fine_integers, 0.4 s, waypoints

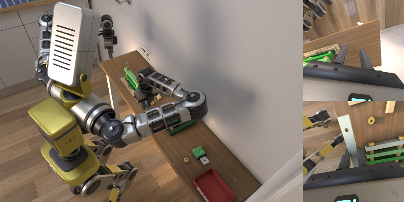R 335 -104 97, -1 -1 -100, 96 -28 0, 21. L 461 304 140, 0 0 -100, 72 69 0, 38. Base. Camera -201 -595 973, 50 43 -76, 67 -74 2
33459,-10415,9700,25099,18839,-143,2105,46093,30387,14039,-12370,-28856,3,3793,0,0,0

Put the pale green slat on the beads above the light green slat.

37111,2664,14824,25111,18861,-50,0,46060,30382,14038,-12373,-28861,20,3794,-14,1,0
